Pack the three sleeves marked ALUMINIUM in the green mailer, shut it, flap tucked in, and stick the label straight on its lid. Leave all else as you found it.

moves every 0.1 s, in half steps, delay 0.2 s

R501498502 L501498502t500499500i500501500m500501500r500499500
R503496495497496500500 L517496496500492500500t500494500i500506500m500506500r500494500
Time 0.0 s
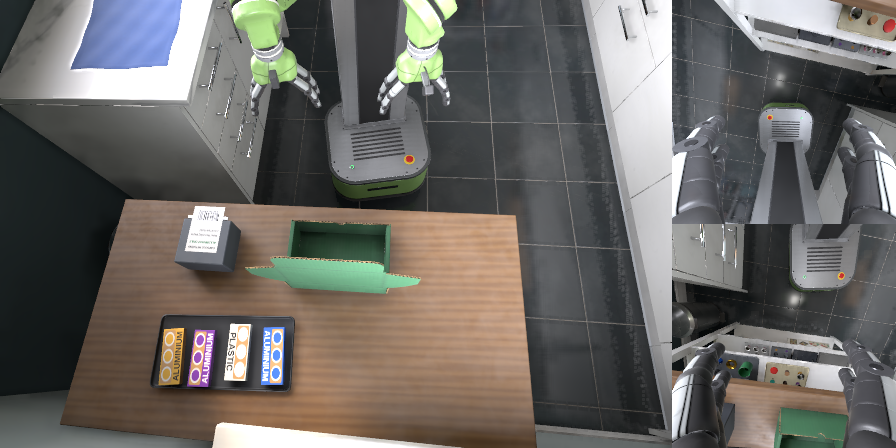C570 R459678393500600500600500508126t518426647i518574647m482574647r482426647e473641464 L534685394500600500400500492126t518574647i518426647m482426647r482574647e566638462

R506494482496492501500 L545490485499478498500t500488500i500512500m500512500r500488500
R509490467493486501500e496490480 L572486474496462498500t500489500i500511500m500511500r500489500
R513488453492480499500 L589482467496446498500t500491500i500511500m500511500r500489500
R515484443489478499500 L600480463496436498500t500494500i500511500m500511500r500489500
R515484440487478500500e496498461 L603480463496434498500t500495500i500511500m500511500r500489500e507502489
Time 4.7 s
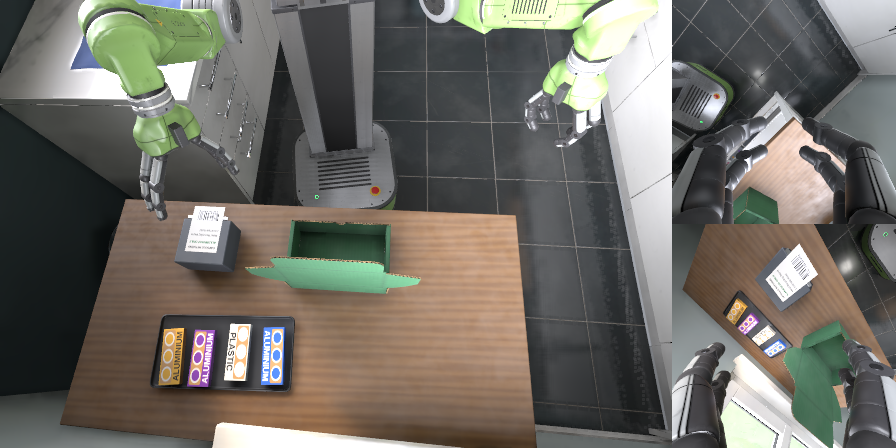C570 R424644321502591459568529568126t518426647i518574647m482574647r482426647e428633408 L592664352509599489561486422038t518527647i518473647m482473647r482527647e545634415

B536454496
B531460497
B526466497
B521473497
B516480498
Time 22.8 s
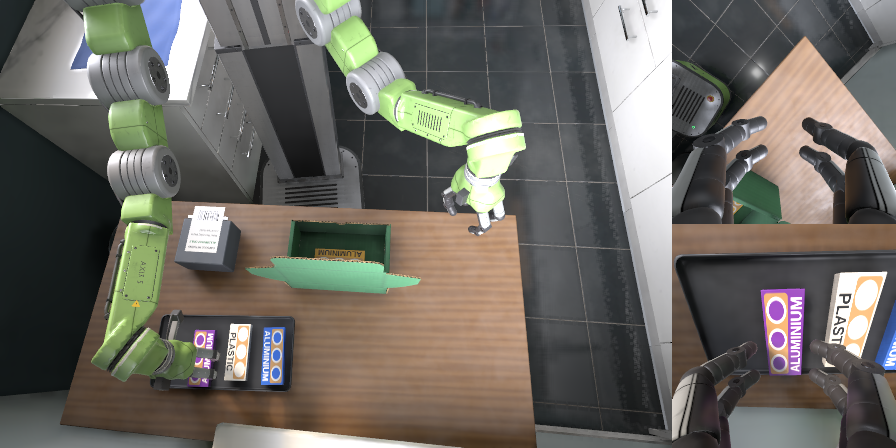C570 R406710248499599488600500496059t519463647i518537647m482537647r482463647e402647333 L556689320509599489559486420038t518527647i518473647m482473647r482527647e510659385

R498518504
hold
hold
Rt500503500i500497500m500497500r500503500
Rt500509500i500495500m500491500r500509500
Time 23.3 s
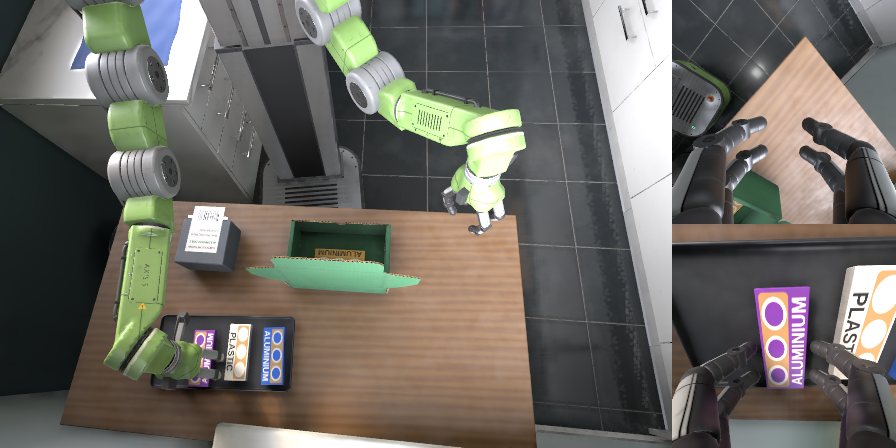C570 R407715248499599488600500496059t519463647i518537647m482538647r482463647e402647333 L556688321509599489559486421038t518527647i518473647m482473647r482527647e510659385

Rt500505500m500494500r500505500
Rt500506500i500495500m500495500r500506500
Rt500504500i500494500m500495500r500505500
Rm500499500
Rt500504499i500495499m500494499r500505499
Rt500509497i500487496m500486496r500513496
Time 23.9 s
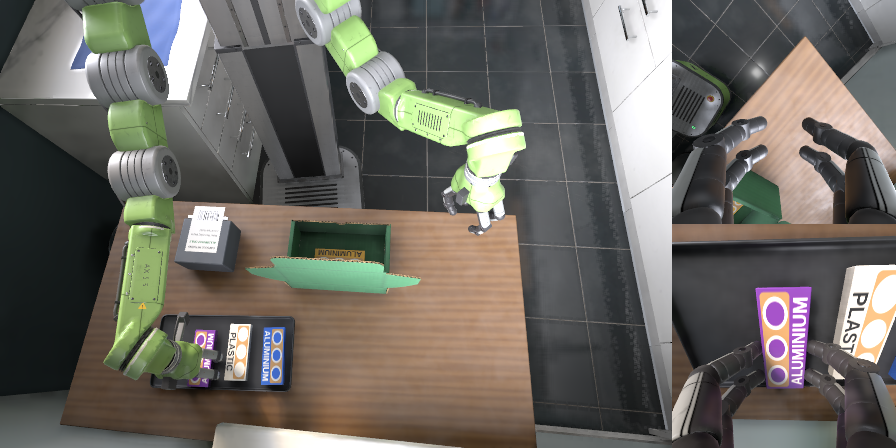C570 R407715248499599488600500496045t519470647i518532647m482531647r482470647e402647333 L556688321509599489559486421038t518527647i518473647m482473647r482527647e510659385

Rt500514496i500480494m500478494r500520494
Rt500514496i500480494m500479494
R500494503m500479494r500520494
R500474503
R501450507500498500500m500480494r500519494
R503432526500490500500i500482495
R507426549503480500500
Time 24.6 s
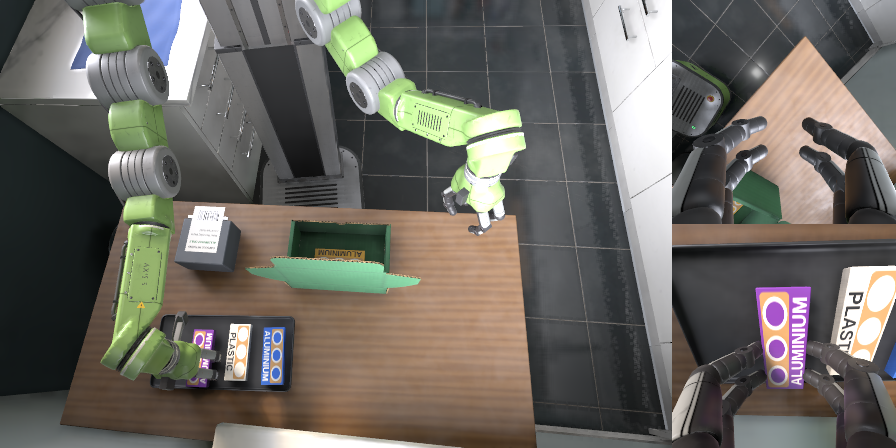C570 R407712248499599487600500496042t519472646i518530646m482529646r482472646e402647333 L556688321509599489559486420038t518527647i518473647m482473647r482527647e510659385

R513428568503470500500
R517432580503464500500
R519446591503464500500
R523462599503464500500
R524480603504462502500
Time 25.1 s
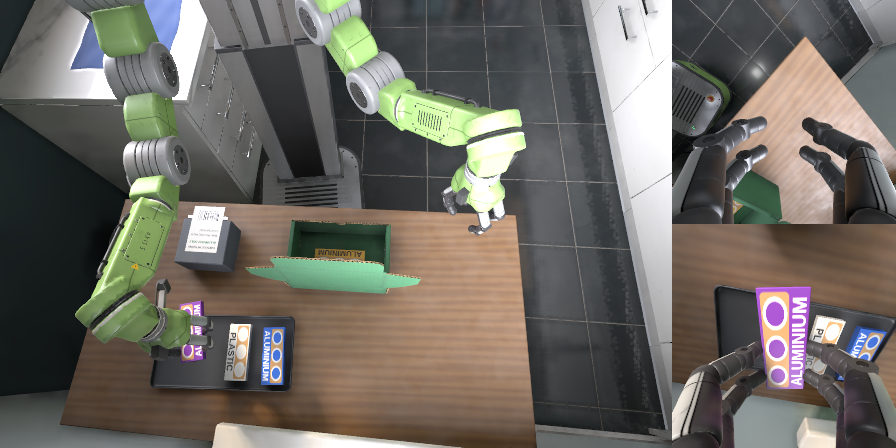C570 R410694263502599487598501519042t519472646i518530646m482529646r482472646e402654343 L556688321508599489559486420038t518527647i518473647m482473647r482527647e510659385

R522490604504462502500
R523496606504464502500
R526500606506464500500
R532502604506464500500
R541502599503462500500
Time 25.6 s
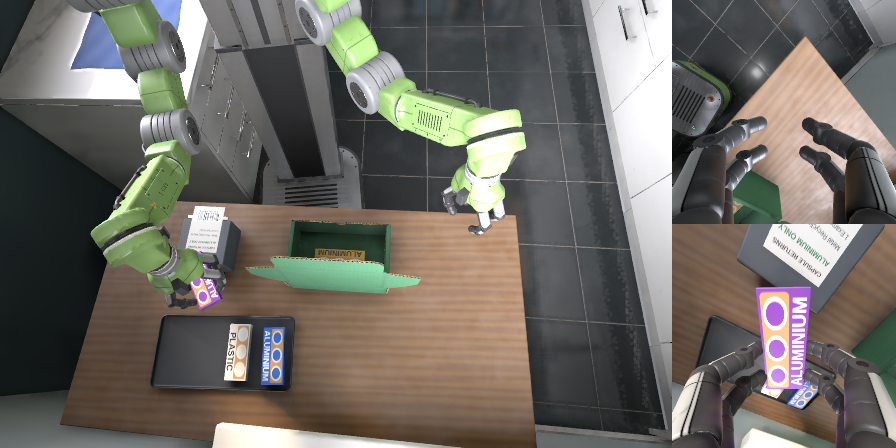C570 R416690290504599489587502550042t519472646i518530646m482529646r482472646e403661363 L556688321508599489559486420038t518527647i518473647m482473647r482527647e510659385

R556500589503462500500
R570500577504462502500
R586502559504462502500
R596502537503462500500
R604500518503462500500
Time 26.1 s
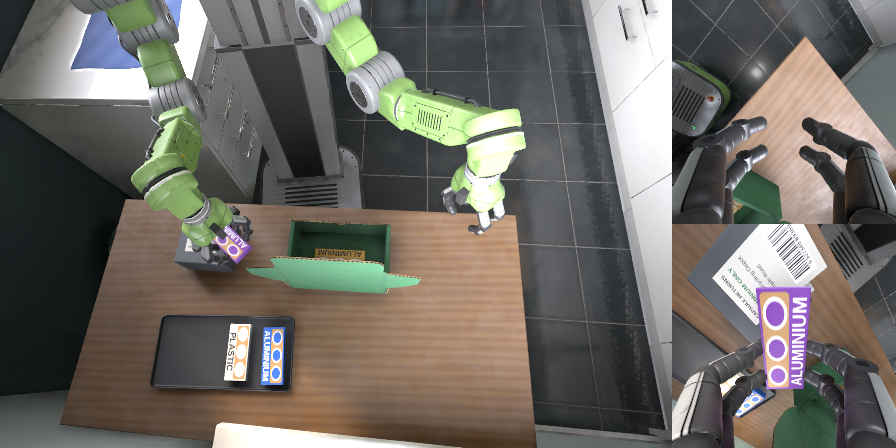C570 R430690313506599492565502576042t519472646i518530646m482529646r482472646e403662382 L556688321509599489559486421038t518527647i518473647m482473647r482527647e510659385

R606500505502462499500
R607500497502464499500
R606498492502464499500
R606498489502464499500
R604498491500466497500
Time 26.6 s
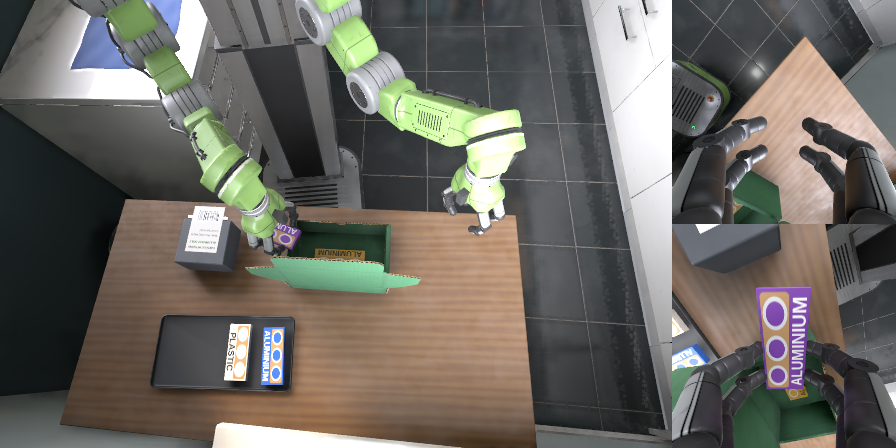C570 R458690315507600496537501593042t519472646i518530646m482529646r482472646e413660377 L556688321509599489559486420038t518527647i518473647m482473647r482527647e510659385

R590498492500470497500
R570496493499476498500
R539496496499486498500
hold
hold
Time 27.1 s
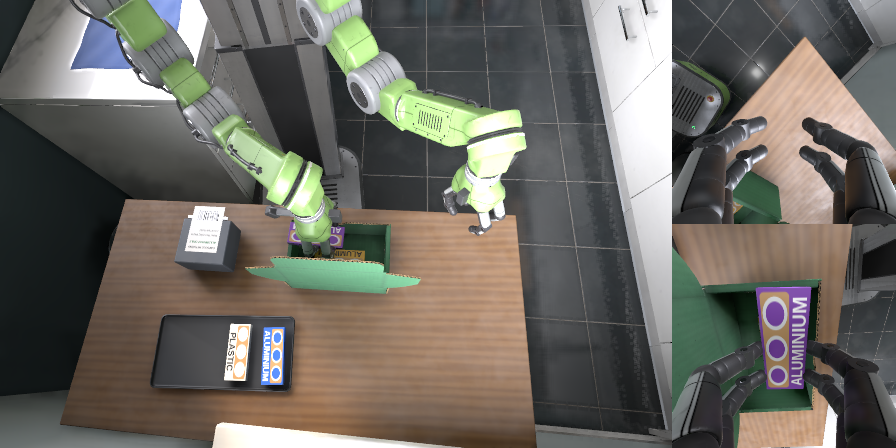C570 R481690313507600499511500599042t519472646i518530646m482529646r482472646e428656367 L557689321509599489559486421038t518527647i518473647m482473647r482527647e510659385

hold
hold
hold
R519502489
R538508476
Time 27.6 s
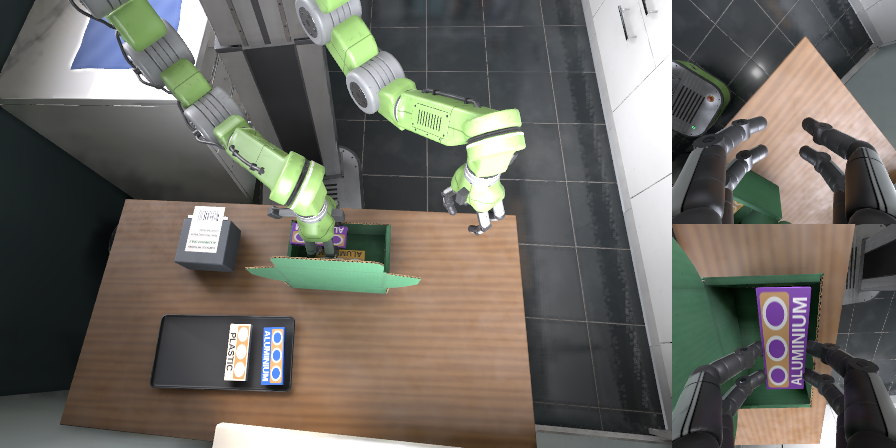C570 R481690313508600499510500599042t519472646i518530646m482529646r482472646e428655367 L556688321509599489559486420038t518527647i518473647m482473647r482527647e510659385

R545518470
R542532472
R527548485
R507560496
R497562503
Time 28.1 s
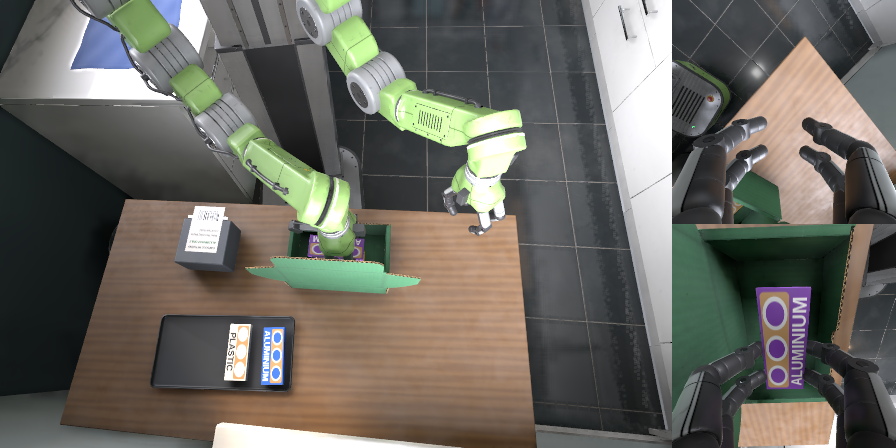C570 R491695306508600500510500599042t519472646i518530646m482529646r482472646e435654361 L557689321508599489559486421038t518527647i518473647m482473647r482527647e510659385

R497558503
R498548504
R500534503
R498516501
hold
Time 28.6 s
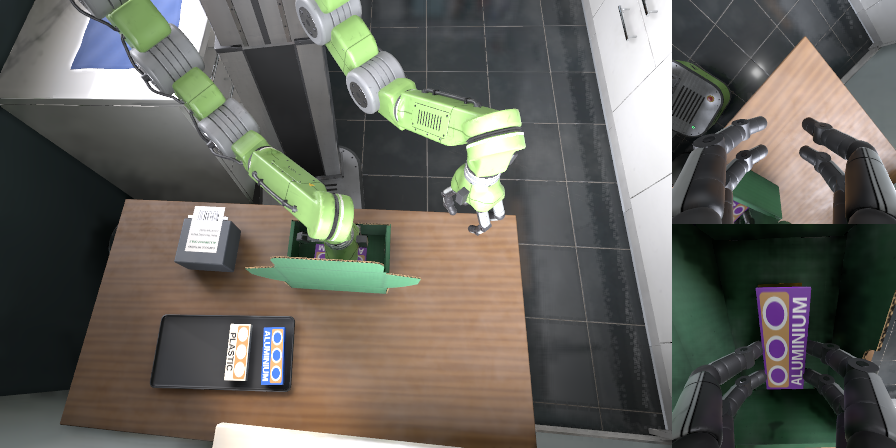C570 R492710306508600499510500599042t519472646i518530646m482529646r482472646e434659362 L556688321509599489559486420038t518527647i518473647m482473647r482527647e510659385

hold
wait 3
R497498503
hold
hold
hold
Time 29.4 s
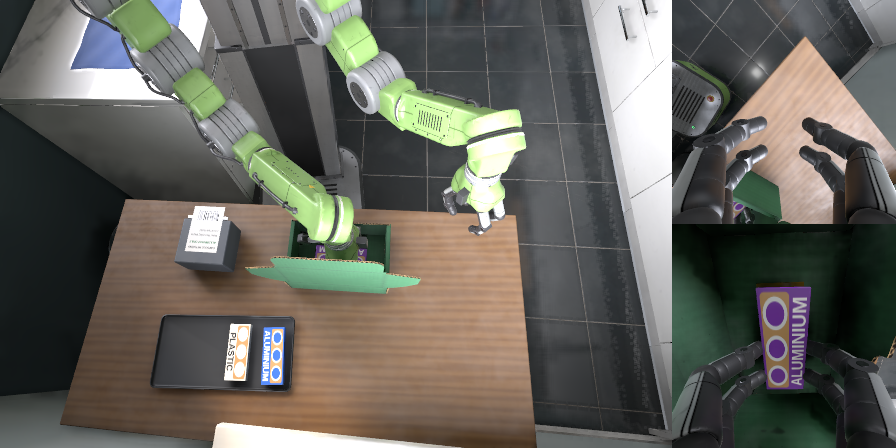C570 R492712306508600499510500599042t519472646i518530646m482529646r482472646e434660363 L557689321508599489559486420038t518527647i518473647m482473647r482527647e510659385

R498500501t500507498i500491498m500490498r500510498
Rt500499500i500499500m500499500r500501500
Ri500501500m500501500r500499500
Rt500499500i500501500m500501500r500499500
R497496503t500499500i500502500m500501500r500498500
R497490503t500498500i500502500m500502500r500498500
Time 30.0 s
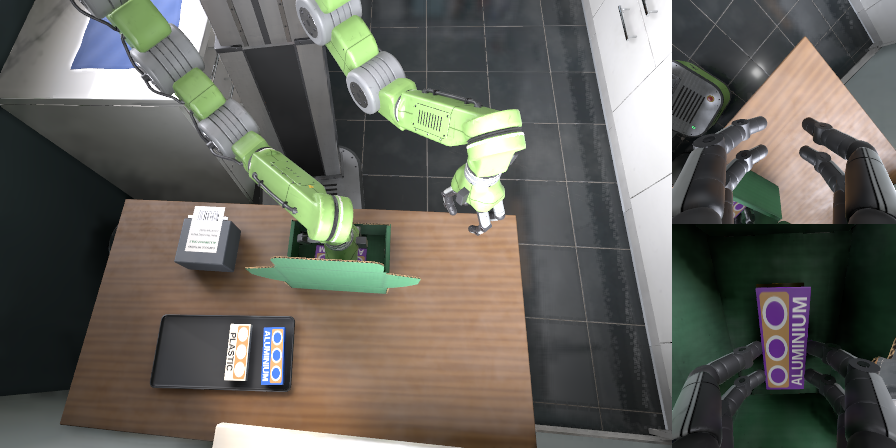C570 R492712306508600499510500599046t519470647i518532646m482531647r482470647e434660363 L557688321508599489559486420038t518527647i518473647m482473647r482527647e510659385

R498470501t500496500i500503500m500503500r500497500
R498446501i500502500r500497500
R498420504i500501500m500501500
R489406509500502500500
R460420518500510500500
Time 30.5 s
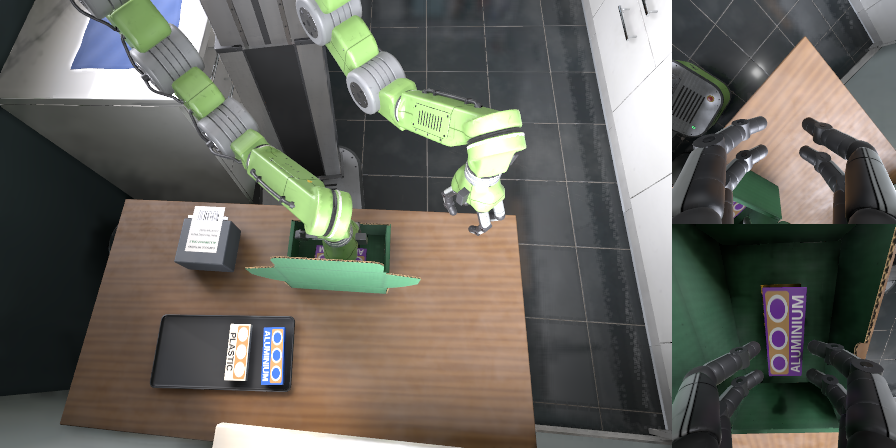C570 R491704306509600499510500599053t519466647i518535646m482534647r482467647e434658362 L557688321508599489559486420038t518527647i518473647m482473647r482527647e510659385

R427448528500520500500
R405474533501528502500
R395488531501530502500
R392498523501530502500
R391500516501532502500
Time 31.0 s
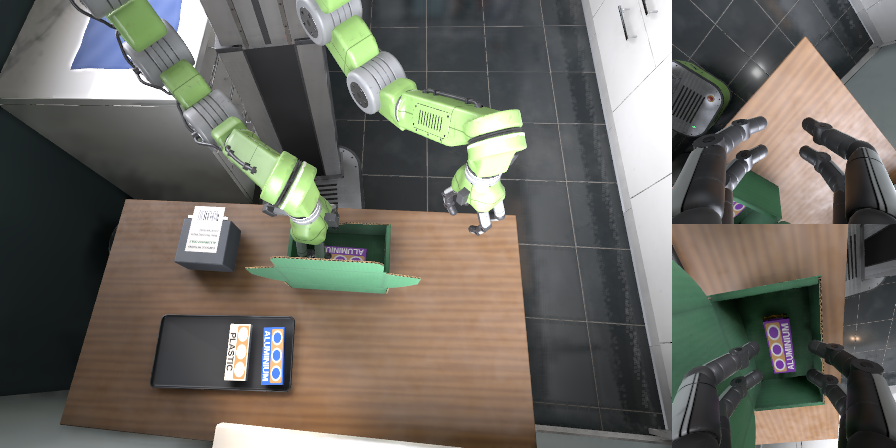C570 R476689311509600496526501597053t519466647i518535646m482534647r482466647e427657367 L557688321508599489559486420038t518527647i518473647m482473647r482527647e510659385

R391502510501532502500
R390502506501532502500
R389502502501532502500
R390502496501532502500
R391504485501534502500
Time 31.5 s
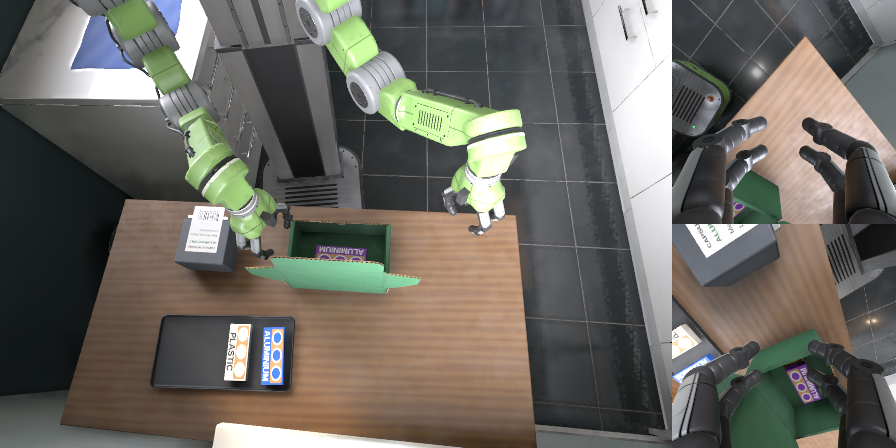C570 R448688314509599493552501585053t519466647i518535646m482534647r482466647e411661378 L557689321508599489559486420038t518527647i518473647m482473647r482527647e510659385

R396504470501534502500
R408502447501534502500
R425500427500534500500
R445500410498534501500
R465502402498534501500
